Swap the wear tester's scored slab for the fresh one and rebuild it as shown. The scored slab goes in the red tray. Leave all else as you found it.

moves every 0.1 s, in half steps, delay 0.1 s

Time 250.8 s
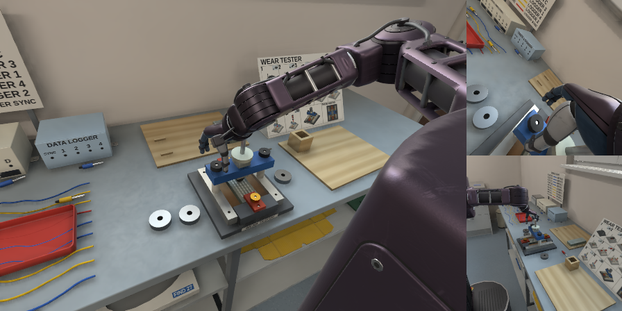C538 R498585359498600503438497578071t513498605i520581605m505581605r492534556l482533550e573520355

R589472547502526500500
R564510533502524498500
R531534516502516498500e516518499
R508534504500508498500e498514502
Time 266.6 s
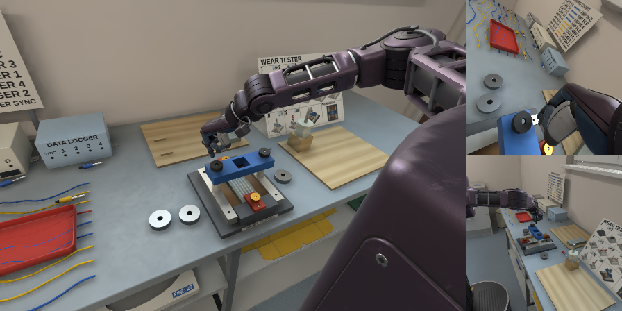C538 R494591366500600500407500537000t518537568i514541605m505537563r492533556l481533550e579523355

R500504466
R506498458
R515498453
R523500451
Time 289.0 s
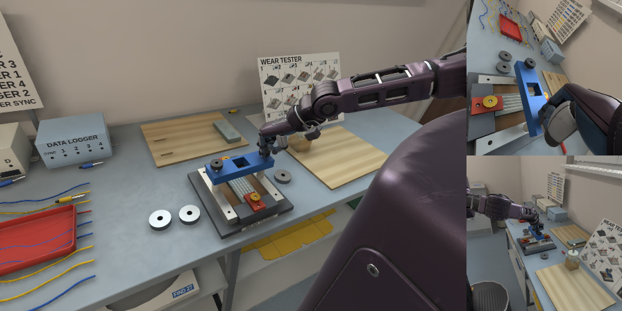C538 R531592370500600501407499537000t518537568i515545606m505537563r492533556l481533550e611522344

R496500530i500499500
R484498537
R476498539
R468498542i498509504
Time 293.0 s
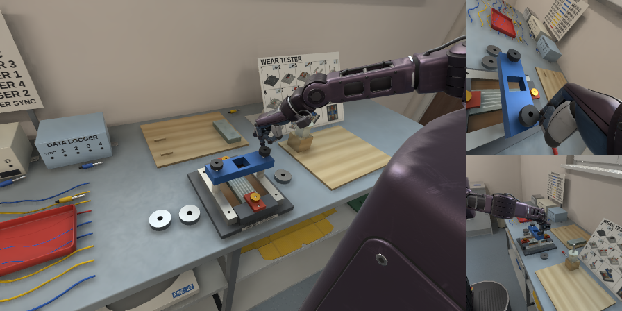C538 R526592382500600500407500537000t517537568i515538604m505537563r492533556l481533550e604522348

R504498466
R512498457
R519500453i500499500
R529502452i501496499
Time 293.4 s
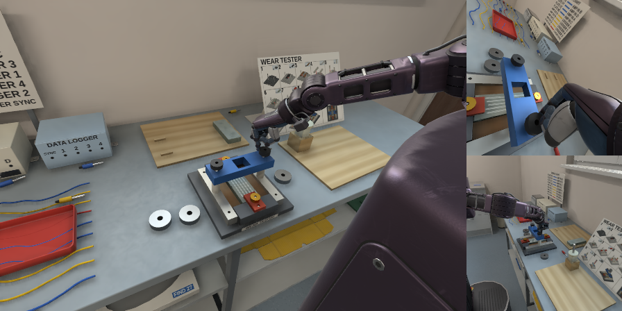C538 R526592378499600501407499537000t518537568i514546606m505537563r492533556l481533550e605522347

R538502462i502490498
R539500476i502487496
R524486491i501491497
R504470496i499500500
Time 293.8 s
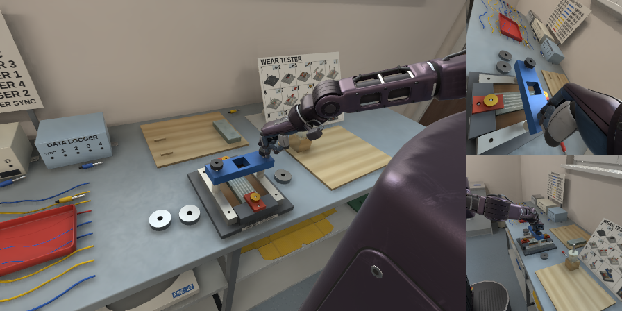C538 R532591370500600501407499537000t518537568i515539604m505537563r492533556l481533550e612523344

R487460511i500501500e494478502
R479462523i500501500
R478474531i500502501
R479488527i500501501
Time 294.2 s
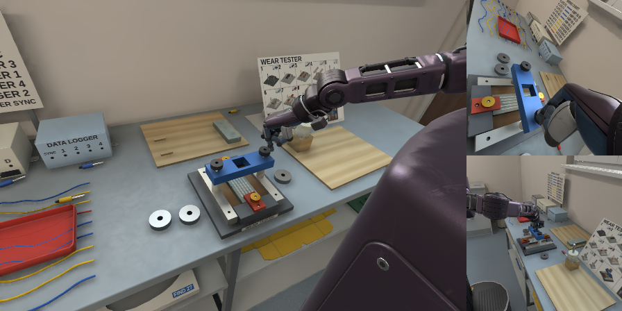C538 R531585372500600501407500537000t518537568i515538604m505537563r492533556l481533550e612519343

Ri500501500
R494498504
hold
hold
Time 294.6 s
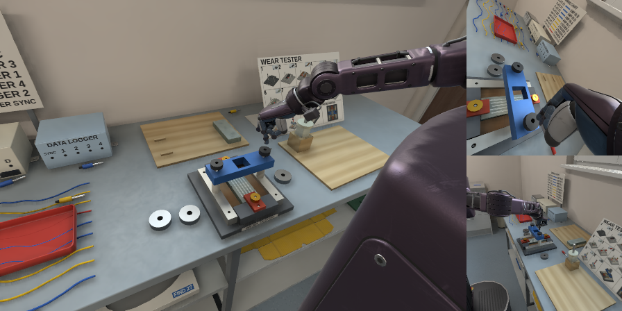C538 R528584376500600500407500537000t518537567i515538604m505537563r492533556l481533550e609519345

hold
Rt500500502i499504501
Rt499498515i499516504m500501509
Rt497484532i500533504m499510527
Rt496465534i503543501m499535539l501500500
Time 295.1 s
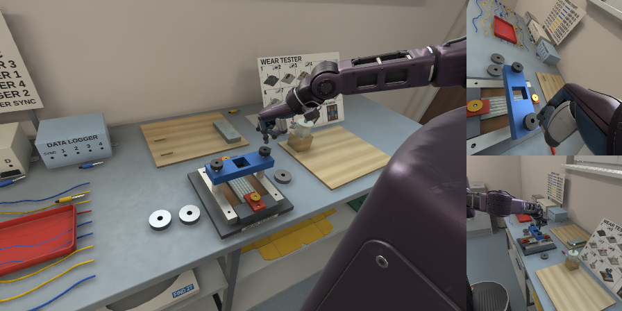C538 R528584376500600500407500537000t517537572i515542605m505537565r492533556l481533550e609519345

Rt496457520i504536497m500546531
Rt498469505i505523496m501540514
Rt499483498m501523502
hold
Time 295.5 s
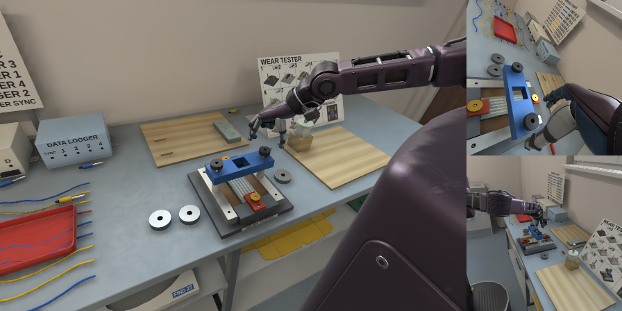C538 R528584376500600500407500537074t513496605i518586605m504580606r492533556l482533550e609519345

Rt500497499
R498502498t500510501i500493501m501493500
R498512498t500516501i500488501m501488500
R500520498t500514501i500489500m500489500
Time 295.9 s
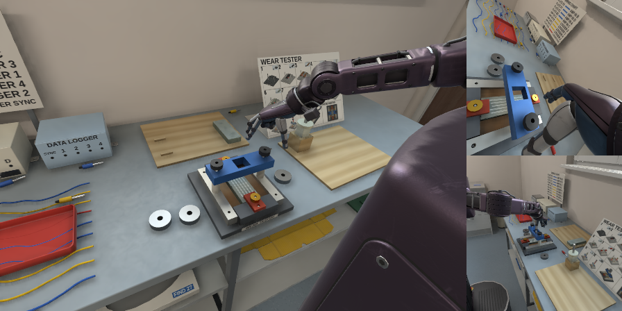C538 R528584376500600500407500537081t512492604i520587605m505587605r492533556l482533550e609519345

R500516496t500510500i500494499m500489500
Ri500493499m500495500
Ri500496500m500495500
Ri500496500m500496500
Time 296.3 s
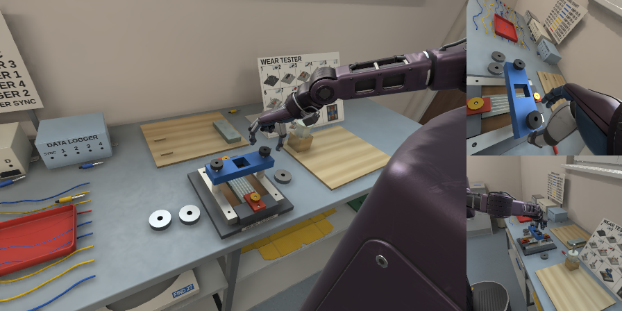C538 R529587376500600500407500537053t512508605i520574606m505573606r492533556l482533550e609520346

Rt500506500i500499500r500501499
R498510498t500504500i500496500m500495500
R498528500t500504500i500495500m500495500
R498532500t500504500m500495500
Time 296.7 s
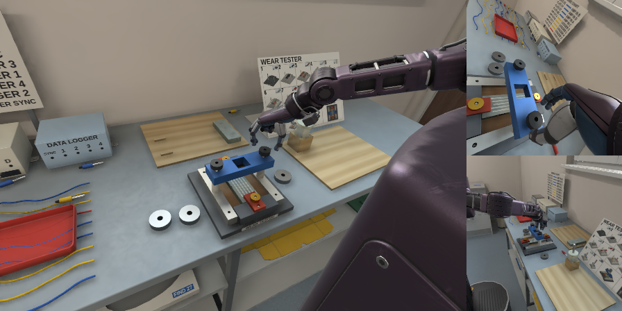C538 R528587376500600500407500537045t513512605i520570605m505569606r492534555l482533550e608520346

R498520500i500495500m500494500
Rt500504500i500495500m500494500
Rt500504500i500495500m500494500
Rt500504500i500494500m500494500
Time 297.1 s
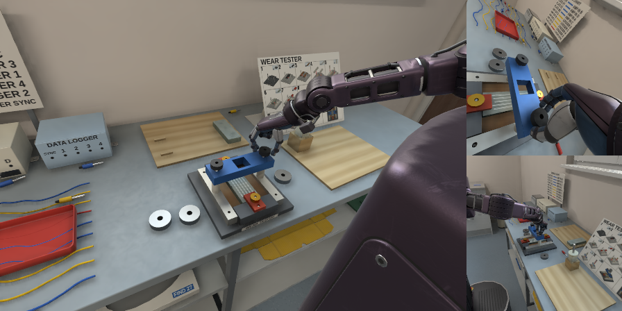C538 R528592376500600500407500537034t513516605i520563606m505562606r492534555l482533550e607522346

Rt500504500i500494500m500494500
Rt500500499i500494500m500499500
Rt500506499i500498499m500497499
Rt501514497i499495498m500494497r500500498l500500498
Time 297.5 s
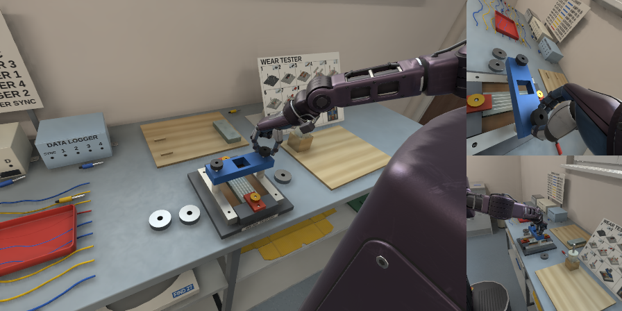C538 R528591376500600500407500537028t512517605i520558606m505557606r492534555l482533550e607522346

Rt502520495i499492497m500491496l501500498
Rt502516496i499493498m500493497r500500498
R500498496500496498500m499493497r500500498l501501498
R500500496500484498500t501516496i499492498m499492497r500500498
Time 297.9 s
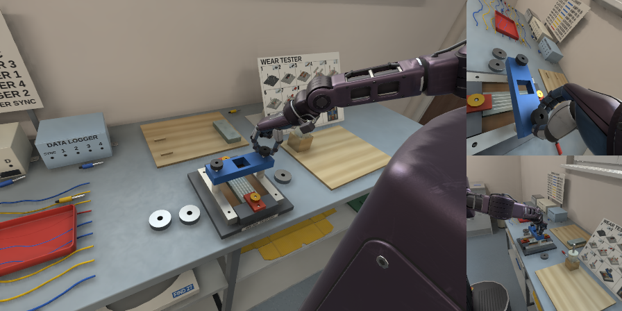C538 R528592376500600500407500537025t513519604i520558605m506556605r492534553l482533548e607522346

R498498498500470500500r500500498l500500498
R498498498500460500500t501516496r500500498l500500498
R500494498500458500500r500500498
R500492498500458500500t501518495i499491498m500491497r500500498l500500498
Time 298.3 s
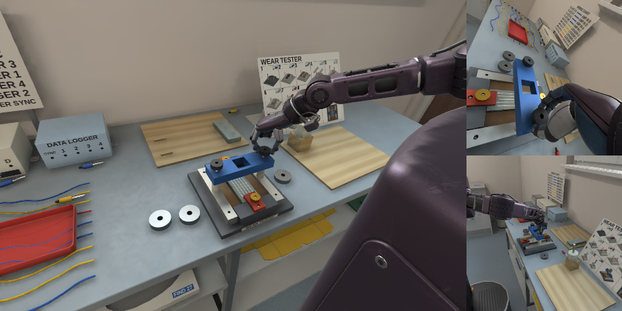C538 R528591376500600500402500521025t513520604i520558605m505556605r492534551l482533546e607523347

R498488498500460500500t502519495i498490498r500500498
R498482498500474500500t502520494m500490496r500501498l500501498
R500478500500492500500t502521494i498489497
R510480507500512500500e510482493
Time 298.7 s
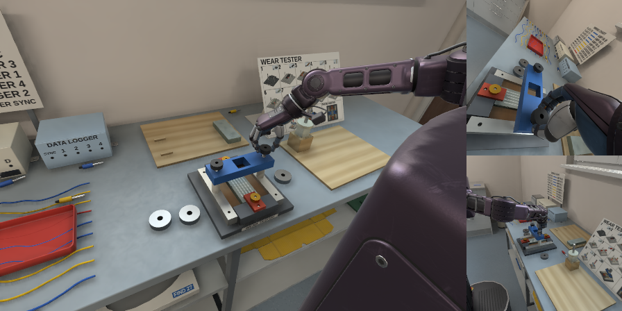C538 R528590376500600500400500497025t513520604i520558605m505556605r492534548l482534544e605525347

R523492519500526500500r499501499l500501499
R544516536500532500500
R559536553500532500500
R569552562500532500500
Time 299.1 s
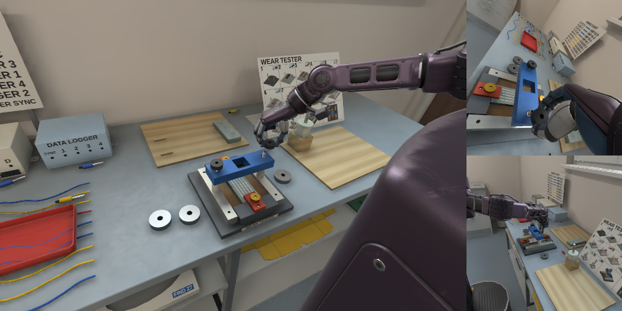C538 R532588380500600500400500510024t513520604i520557605m505556605r491535547l482535543e608523346

R569558562502534500500
R567564560502536500500
R563568555502536498500e502528498
R553576547500538498500e492530502
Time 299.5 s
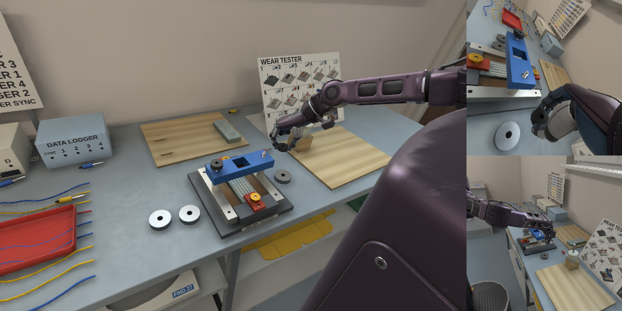C538 R546599392500600500405500532024t513520604i520557605m505556605r491536547l482535542e611529344

R542582538500538498500e482528507
R525582523502536500500
R513572511502528500500
R504552502502518500500
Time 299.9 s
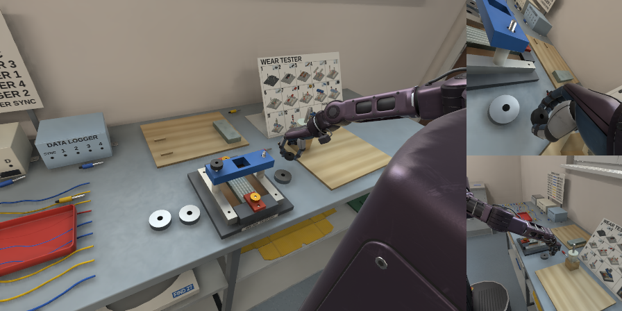C538 R555614400500600499416501554024t513520604i520557605m505556605r491536547l482535542e609534345

R500528498
R500514498
R498508496
hold
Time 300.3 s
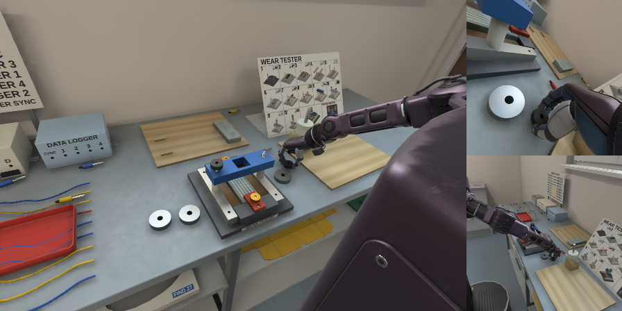C538 R555622401500600500420500560024t513520604i520557605m505556605r491536547l482535542e607538346

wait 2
R498500498t500515496i499493498m500493498
Rt500504499i500498499m500498499
R498498498t500499500i500501500m500501500
Rt500497500i500503500m500503500
R500496498t500495500i500505500m500506500
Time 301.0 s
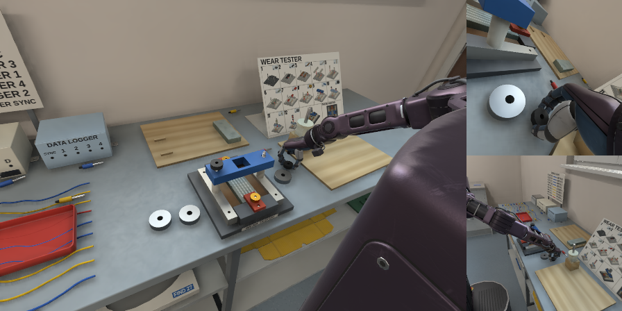C538 R555622401500600500420500560027t512518604i520558605m505557605r491536547l482535542e606538346

R500492498t500490500i500511500m500513500r500498502l500499501
R498482498t500493500i500508500m500510500r500499505l501498505
R498466496m500505500r500499504l500499503
R498434496500496500500l500499505
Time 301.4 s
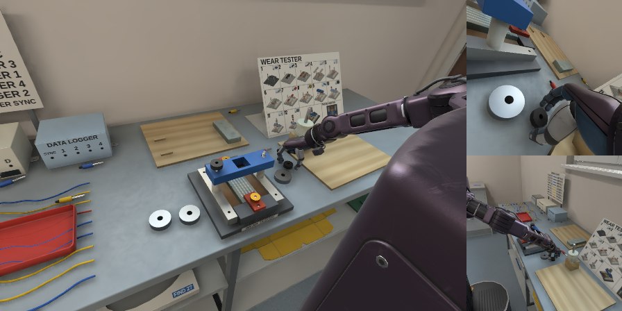C538 R555621401500600500420500560045t512510605i520568605m505568605r491534549l482534544e607537346

R494406494500492500500t500501500r500500502e526446493
R479388483500490500500l501499503e528440491
R460390468500490500500r500500502l501500501e523448489
R433408452500488500500r500500502l501500501
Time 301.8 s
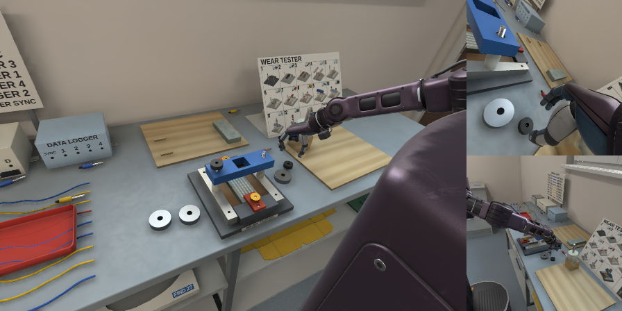C538 R554606400500600500418500557046t512510604i520569605m505569605r491534553l482533549e611528344

R415432439500488500500l500500501
R402460429498488500500r500500502e477484513
R396472426498490500500e467490518
R396478424498490500500
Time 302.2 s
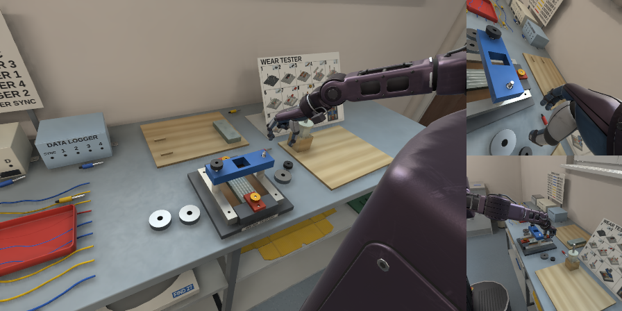C538 R540592390500600500414500551046t512510604i520569605m505569605r491534555l482533550e610521345

R396478424500490500500
R396478422500490500500
R394480422500490500500
R396482424500492500500e425490524
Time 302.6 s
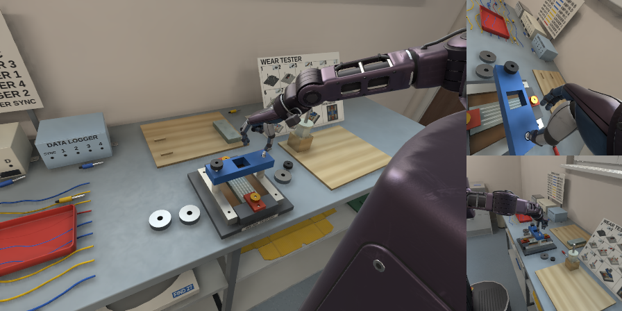C538 R520588375500600500411500545046t512510604i520569605m505569605r491534556l482533550e601520349

R400486427500492500500e419494522
R417496438500492502500e427498516
R439508455500492502500e447508511
R469512474
